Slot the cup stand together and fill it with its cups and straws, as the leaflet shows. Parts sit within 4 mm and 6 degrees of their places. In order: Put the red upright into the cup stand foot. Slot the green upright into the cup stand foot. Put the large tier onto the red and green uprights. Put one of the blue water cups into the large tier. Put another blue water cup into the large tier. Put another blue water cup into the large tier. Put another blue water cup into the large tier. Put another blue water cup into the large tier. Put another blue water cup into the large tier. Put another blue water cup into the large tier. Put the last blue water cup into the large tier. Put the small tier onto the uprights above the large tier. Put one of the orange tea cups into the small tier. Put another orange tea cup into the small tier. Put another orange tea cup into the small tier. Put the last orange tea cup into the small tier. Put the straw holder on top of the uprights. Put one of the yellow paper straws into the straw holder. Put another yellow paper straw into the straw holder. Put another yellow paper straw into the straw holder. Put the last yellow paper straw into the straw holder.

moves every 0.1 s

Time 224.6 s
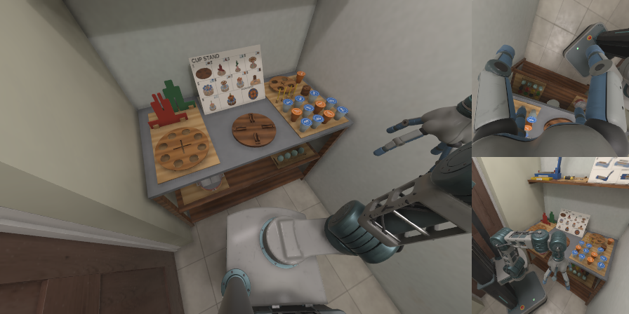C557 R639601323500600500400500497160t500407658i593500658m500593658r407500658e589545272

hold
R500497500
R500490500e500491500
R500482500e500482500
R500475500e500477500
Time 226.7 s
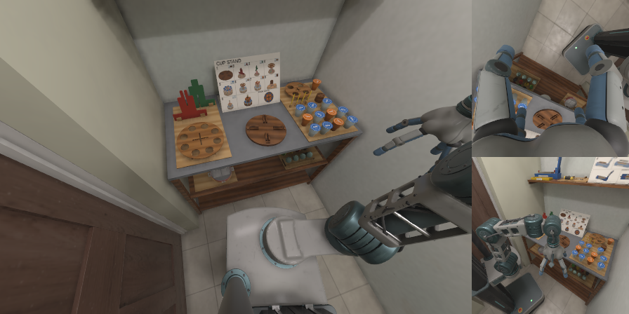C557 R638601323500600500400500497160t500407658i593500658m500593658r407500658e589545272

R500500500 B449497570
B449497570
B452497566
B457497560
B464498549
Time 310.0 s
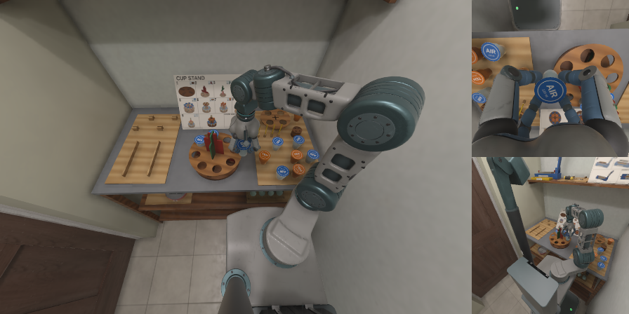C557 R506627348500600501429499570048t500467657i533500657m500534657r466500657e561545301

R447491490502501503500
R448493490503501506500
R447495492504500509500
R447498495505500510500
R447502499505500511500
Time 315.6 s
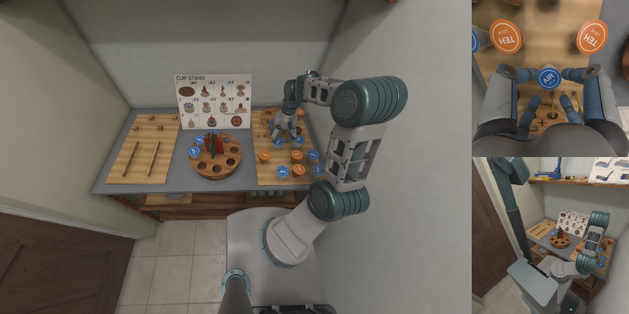C557 R557653382500600499427500568061t500459657i540500657m500540657r460500657e569553319

hold
hold
hold
hold
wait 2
R500508500t500493500i507500500m500507500r493500500
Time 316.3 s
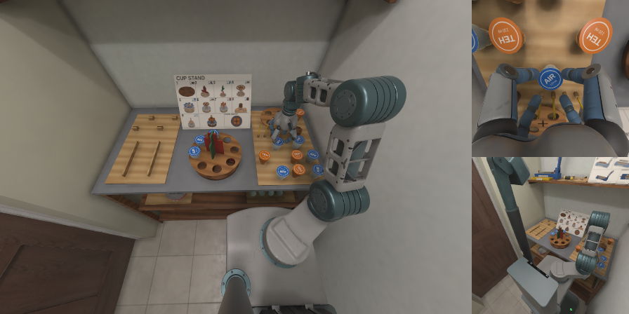C557 R557653382500600500427500568061t500459657i540500657m500540657r460500657e569553320

R499517500
R499521500i506500500m500506500r494500500
R500519500
R500516500
R500513500
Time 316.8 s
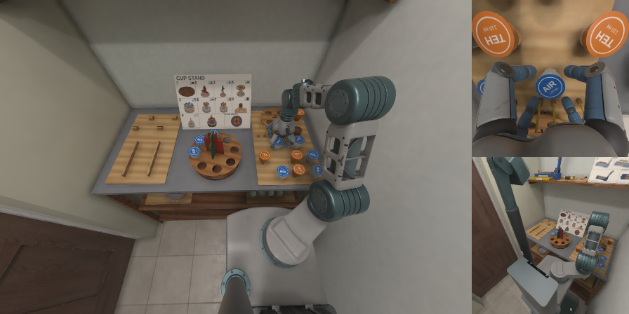C557 R557662382500600500427500568075t500453657i547500658m500547657r453500658e568555324

R500508500
hold
hold
hold
Rt500511500i488500500m500488500r512500500
hold
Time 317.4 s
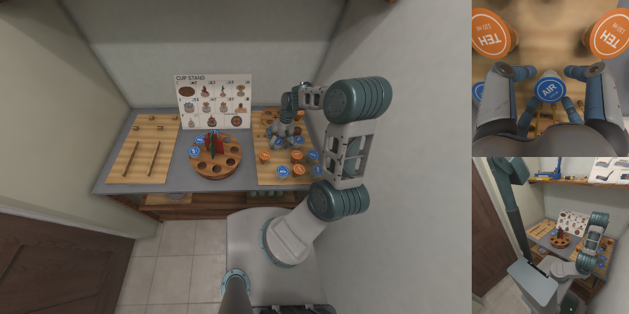C557 R557664382500600500427500568071t500455657i545500658m500545658r455500658e568556325

Rt500512500i488500500m500488500r512500500
Rt500512500i488500500m500488500r512500500
Rt500501500i497500499m500497499r503500499
Rt500502499i494500498m500494498r506500498
Rt500502498m500494497r506500497
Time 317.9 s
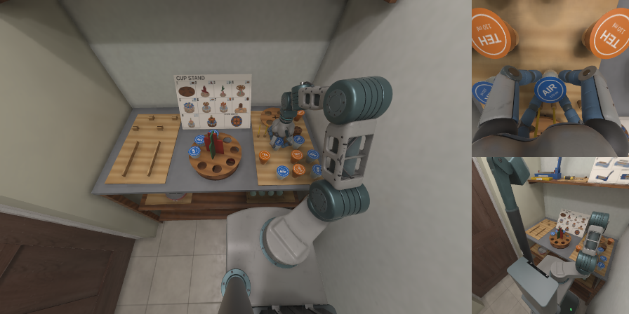C557 R557664382500600500427500568049t500466657i534500658m500534657r466500658e568556325

Rm500495498
R500499500i495500498r505500498
hold
R500495500
R500489500
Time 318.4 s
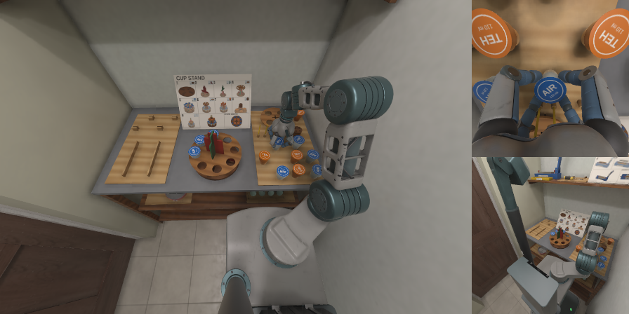C557 R557663382500600500427500568048t500466657i534500657m500534657r466500657e568556325

R497484499500499500500
R491483499500497500500
R481479499500492500500
R471472499500488500500
R464468498500484500500
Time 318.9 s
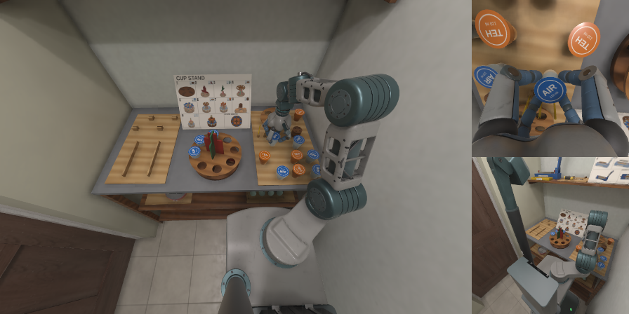C557 R548651381500600500419500558048t500466657i534500657m500534657r466500657e565553320

R460468499500482500500
R460472500499481500500
R462476501499481500500
R463480501500481500500
R463483501500482500500
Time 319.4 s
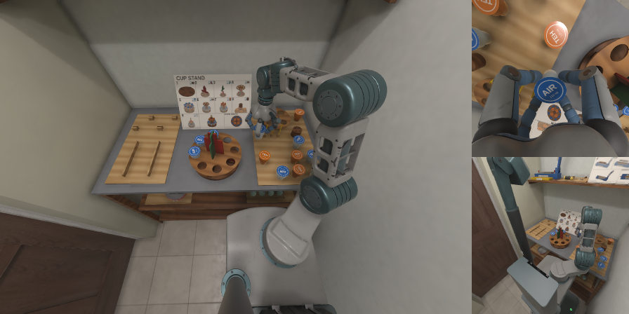C557 R528638381500600500404500528048t500466657i534500657m500534657r466500657e558551319

R462487501500482500500
R461490502501481501500
R460493502501481501500
R457497502502482501500e481507509
R454505503502482501500
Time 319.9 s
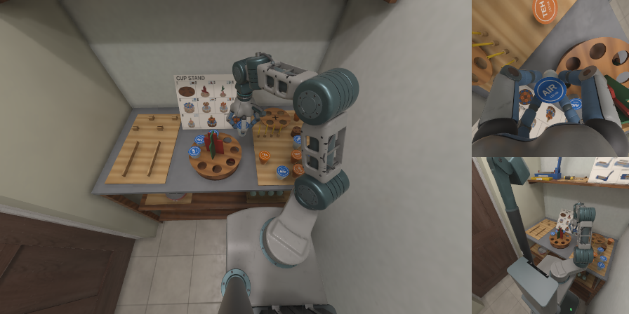C557 R506635382499600502400499494048t500466657i534500657m500534657r466500657e548552323

R453514503501482501500
R457520504500484500500
R467523504499487499500
R480523502499492499500
R492524500499496499500
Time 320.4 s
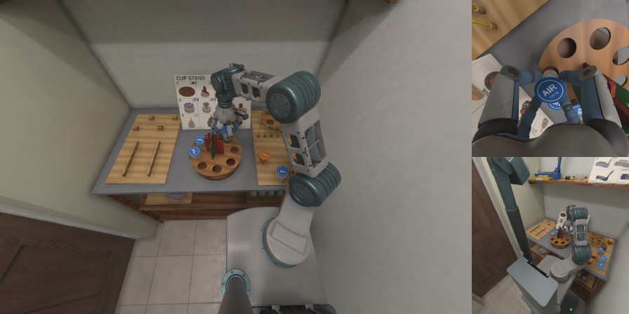C557 R489646383500600500404500472048t500466657i534500657m500534657r466500657e535558331

R498524500
R500523500
R501519500
R501514500
R500509500
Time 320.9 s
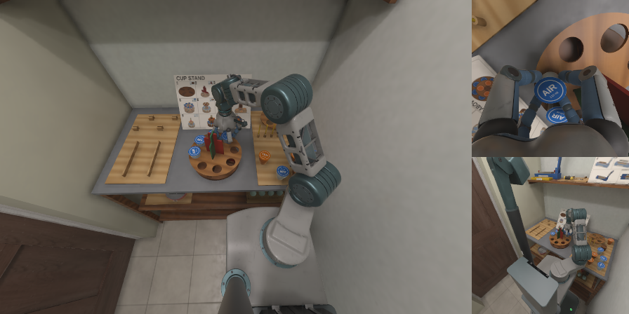C557 R489656384501600500404500471048t500466657i534500657m500534657r466500657e532562334

hold
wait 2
R501499500t500502500i496499499m500496499r504499499
Rt500501500i499500500m500499500r501500500
R500498500t500499500i501500500m500501500r499500500
R500497500t500497500i503500500m500503500r497500500
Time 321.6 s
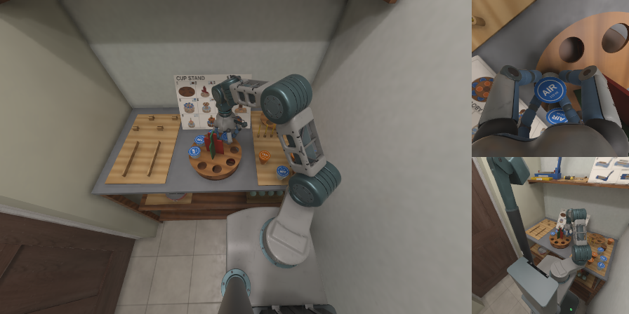C557 R489657384500600500404500471050t500465657i535500657m500535657r465500657e532562334

R500494500t500495500i505500500m500505500r495500500
R500490500i504500500m500504500r496500500
R500484500
R501480500i501500500
R507481500500502500500i501500500m500501500r499500500
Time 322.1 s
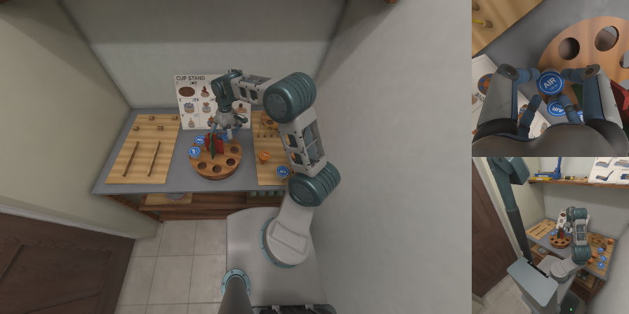C557 R489649384500600500404500471059t500461657i539500657m500539657r461500657e533560332

R515482499500504500500i501500500
R528481494500508500500t500499500i501500500m500501500r499500500
R538478488500511500500
R544479480500514500500
R546484474499516500500
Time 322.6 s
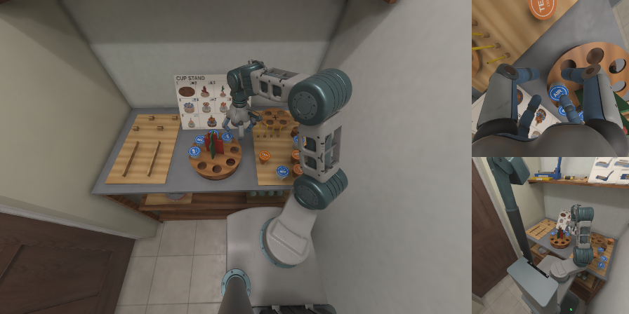C557 R507639378500600501401500490061t500460657i540500658m500540658r460500658e545553323

R545491470499517500500
R543496467499518500500
R541501466499519500500
R540504466499519500500
R540507466499519500500
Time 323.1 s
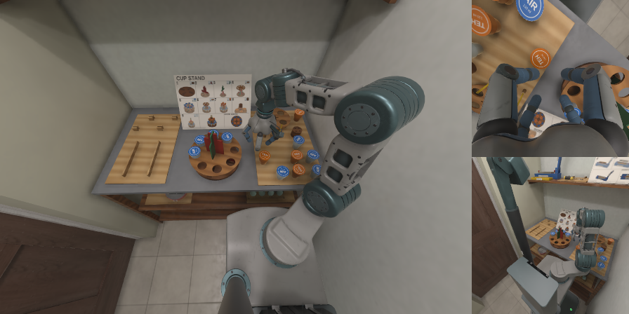C557 R529639361500600501403499523061t500460657i540500658m500540658r460500658e563546306

R539509465499518500500
R539513465499517500500
R540515465499517500500
R539518466499516499500
R537521468500513499500
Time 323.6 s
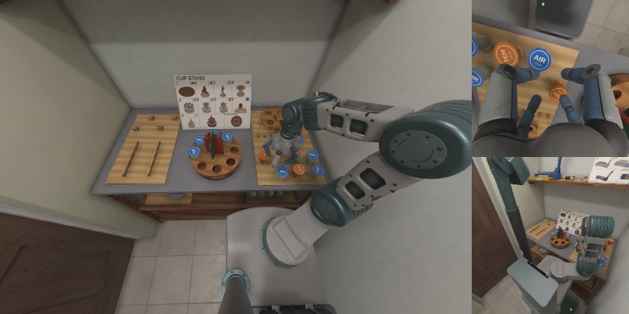C557 R549647343500600500414500551061t500460657i540500658m500540658r460500658e575545288

R528522476500510500500
R519519484499507500500
R509511493499504500500
R503504498
hold
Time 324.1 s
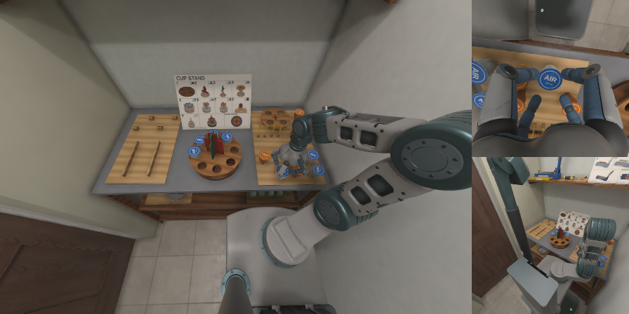C557 R556653337500600500419500559061t500460657i540500658m500540658r460500658e578545283

hold
hold
hold
R500508501t500494500i506500500m500506500r494500500
R500517501t500493500i507500500m500507500r493500500e497503511
R500521501e496505514
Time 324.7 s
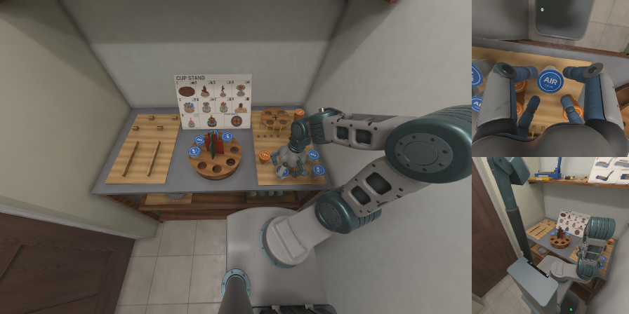C557 R556657337500600499419500559072t500454657i545500658m500545658r455500658e577545286

R500519499e495504512
R499516500
R499513501i501500500m500501500
R500507500
R501503499
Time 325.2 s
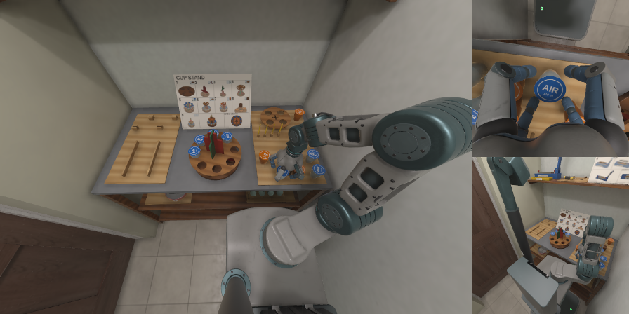C557 R556664337500600500419500559075t500453657i547500658m500547658r453500658e575546292

hold
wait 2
Rt500512500i488500500m500488500r512500500
hold
Rt500512500i487500500m500488500r512500500
Rt500512500i487500500m500487500r512500500
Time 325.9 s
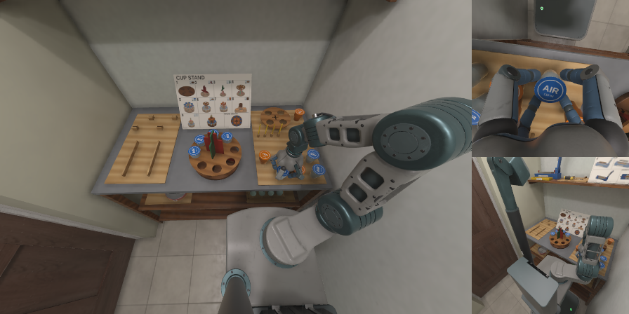C557 R556664337500600500419500559053t500464657i536500658m500537658r464500658e575546291

Rt500503500i495500499m500495499r505500499
Rt500503498i494500497m500494497r506500497
Rr506500497
Ri495500498
Rr505500498
hold
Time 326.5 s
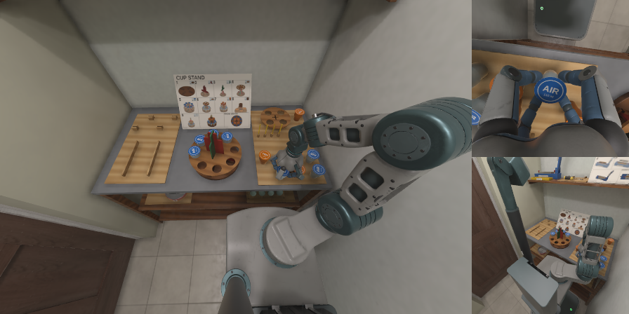C557 R556664337500600500419500559048t500467657i533500657m500534657r467500657e575546292

R500496500e502502494
R500489500
R496488501
R491491502
R480495502500499499500
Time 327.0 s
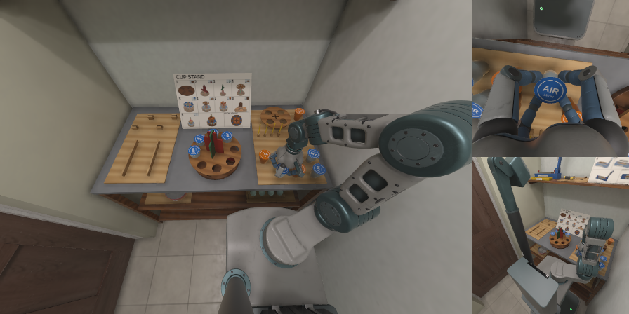C557 R554659338500600500419500559048t500467657i533500657m500534657r467500657e576545289

R466495503500498500500
R455493501500498500500
R448491498500497500500
R446488496500497500500
R447486494500496500500
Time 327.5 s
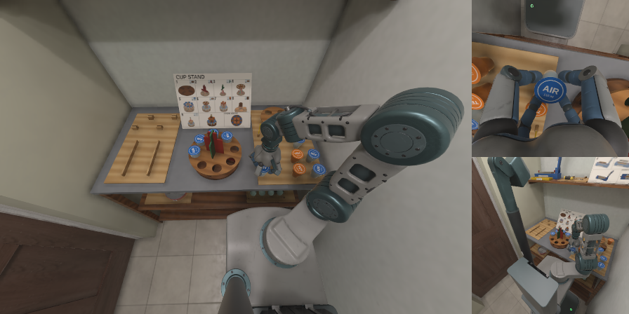C557 R529654337501600500416500555048t500467657i533500657m500534657r467500657e569545294

R448485493500496501500e480501509
R447484492499496501500e479502509
R448484490499496501500
R447483492500496501500
R448483493500496501500
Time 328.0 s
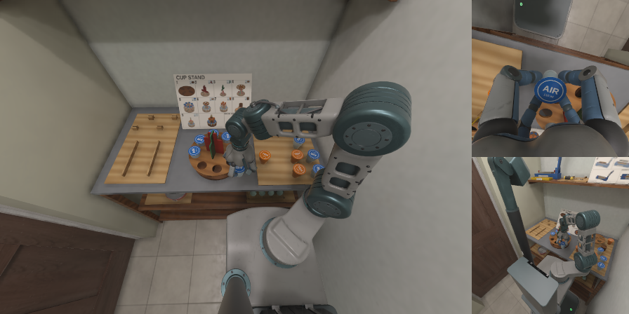C557 R502646332500600500413500548048t500467657i533500657m500534657r467500657e559547300

R449482492500496501500
R448483495501496502500
R448484497501496503500
R449486501502497504500
R451490508502497504500
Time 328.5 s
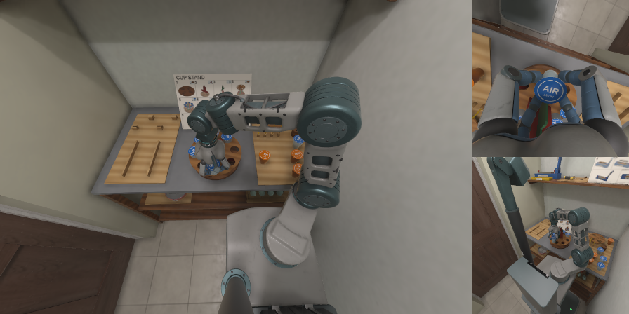C557 R475638331496600502410496543048t500467657i533500657m500534657r467500657e543548306

R456497517501497502500
R465505524500498500500
R475512527499498498500
R484516526499499497500
R492519519499500497500
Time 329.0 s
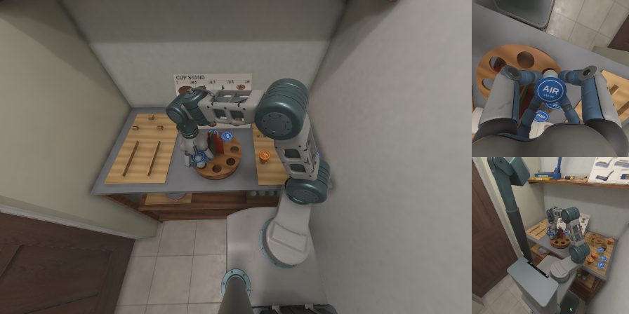C557 R460643343499600500408499540048t500467657i533500657m500534657r467500657e525554315

R497522509
R500523502e494509504
R501523500e496508503
R501520500e496507501
R500515500e497504502
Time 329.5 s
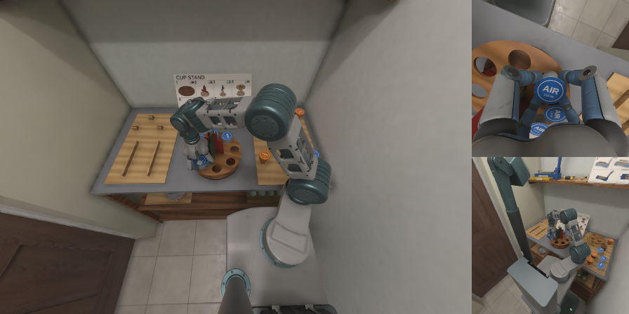C557 R460654344500600500408500540048t500467657i533500657m500534657r467500657e521559318

R500508499e498503501
hold
hold
R500500500
hold
Rt500502499i496499498m500497499r504499499
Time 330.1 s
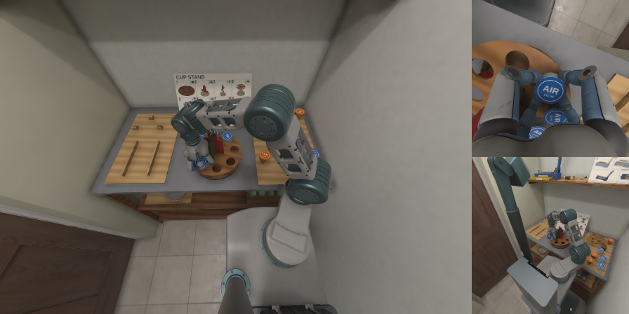C557 R460656344500600500408500540048t500467657i533500657m500534657r467500657e520559318

R500499500t500501500i499500500m500499500r501500500
R500498500t500499500i501500500m500501500r499500500
Rt500497500i503500500m500503500r497500500
R500497500t500495500i504500500m500504500r496500500
R500494500i504500500
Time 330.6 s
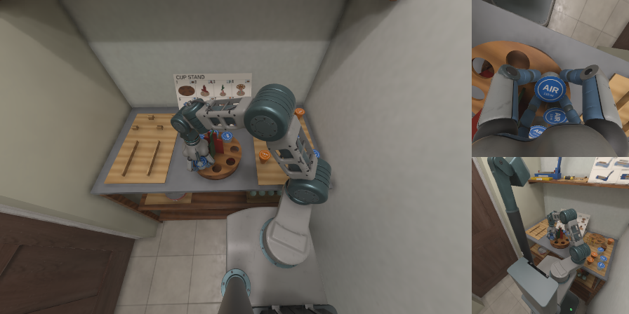C557 R460655344500600500408500540056t500462657i537500657m500538657r463500657e520559318

R500490500t500498500m500502500r498500500
R500484500
R501479499
R502475494i501500500r499500500
R504471487t500499500m500501500
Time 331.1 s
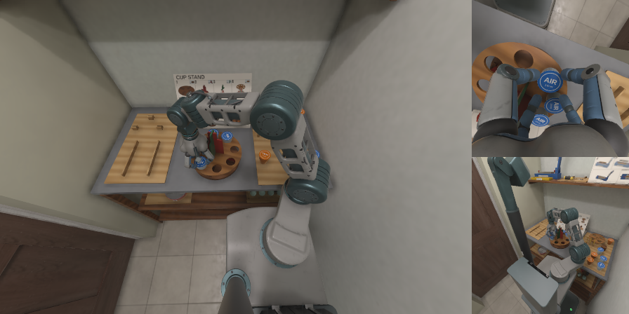C557 R460645342500600500408500540058t500461657i539500657m500539657r461500657e523556316

R510465478i501500500r498500500
R516461472i501500500m500501500
R525461474t500499501m500501500
R532466481
R541475491
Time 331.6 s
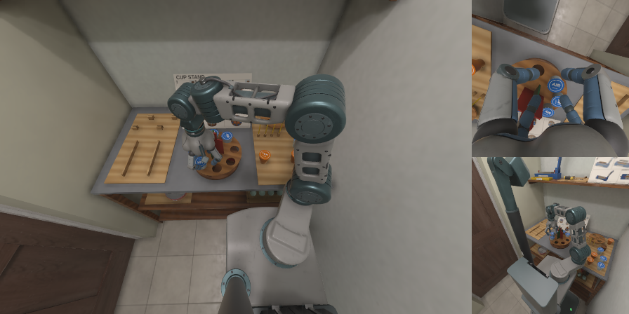C557 R472626331499600501408499540061t500460658i540500657m500540657r460500657e538548308

R547483500
R551491510
R552497517
R552503522499501499500
R550507524
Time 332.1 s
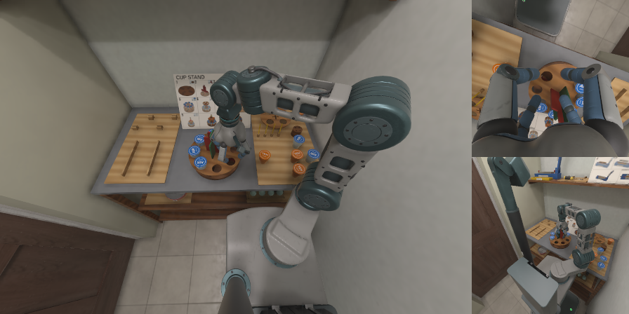C557 R498624338499600500409500540061t500460658i540500657m500540657r460500657e558545302

R549509526500501499500
R548511527500502499500
R547512527
R547513528501501500500
R547514528501501500500
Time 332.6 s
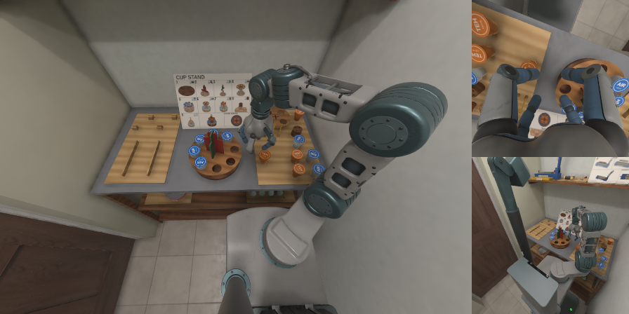C557 R523630353499600499409500542061t500460658i540500657m500540657r460500657e566545298

R547514528501502499500
R546515528
R545515528500502499500
R546515527
R546515527501502500500
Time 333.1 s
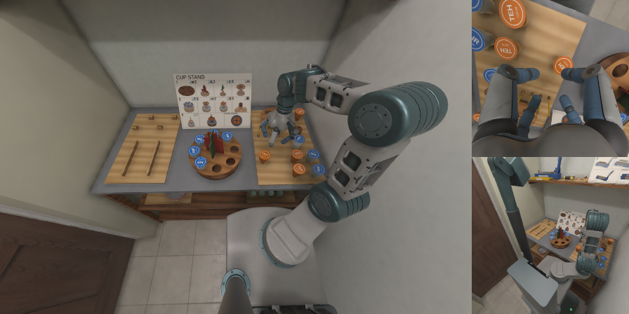C557 R547638367500600499410500545061t500460658i540500657m500540657r460500657e569547303

R547516526e512508516
R547516525e513509518
R548516524501501499500e513511520
R547516524
R546517522
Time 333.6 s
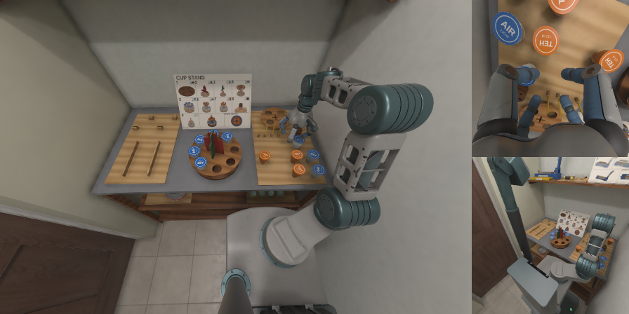C557 R572647380500600499411500546061t500460658i540500657m500540657r460500657e576552313

R545516519501501500500
R535514514
R523511509
R511506504
hold
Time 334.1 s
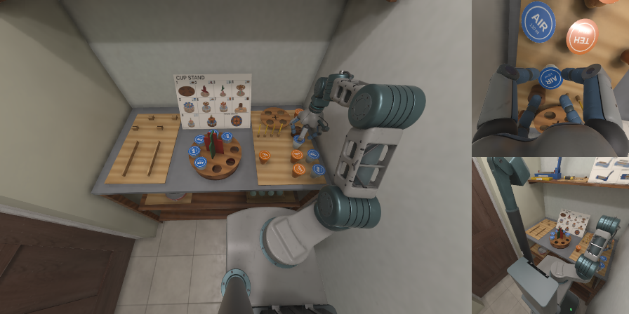C557 R586653386499600500412500547061t500460658i540500657m500540657r460500657e582557320

R500500500500501499500
hold
hold
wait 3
R499500500
hold
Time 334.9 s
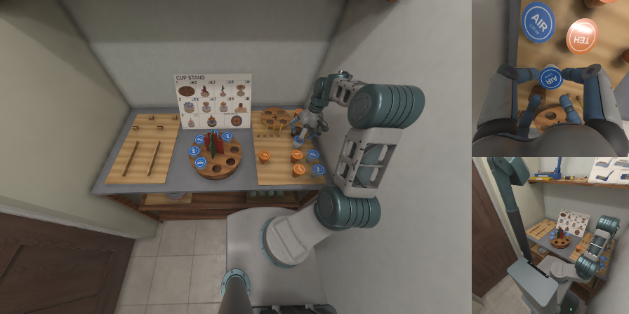C557 R586653386500600500412500547061t500460658i540500657m500540657r460500657e581557320

hold
hold
R499509500t500494500i506500500m500506500r494500500
R498517499t500493500i507500500m500507500r493500500
R499521499
